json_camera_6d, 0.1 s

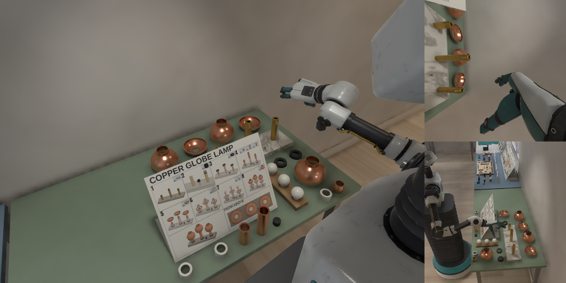R 321 -157 1013, 18 1 98, -91 -37 17, 96, tips 15 -12 123, 23 106 124, 6 106 125, -10 40 75, -22 38 74. Base. Camera 857, -5 -77 -64
{"arm": {"position": [0.321, -0.157, 1.013], "rotation": [-0.364, 0.930, 0.057, -0.913, -0.368, 0.174], "gripper": 0.096, "thumb": [0.015, -0.012, 0.123], "index": [0.023, 0.106, 0.124], "middle": [0.006, 0.106, 0.125], "ring": [-0.010, 0.040, 0.075], "little": [-0.022, 0.038, 0.074]}, "base": [0.000, 0.000, 0.000]}

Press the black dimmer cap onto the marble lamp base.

{"arm": {"position": [0.321, -0.157, 1.013], "rotation": [-0.363, 0.930, 0.057, -0.914, -0.368, 0.174], "gripper": 0.096, "thumb": [0.015, -0.012, 0.123], "index": [0.023, 0.106, 0.124], "middle": [0.005, 0.106, 0.125], "ring": [-0.010, 0.039, 0.069], "little": [-0.022, 0.039, 0.061]}, "base": [0.000, 0.000, 0.000]}
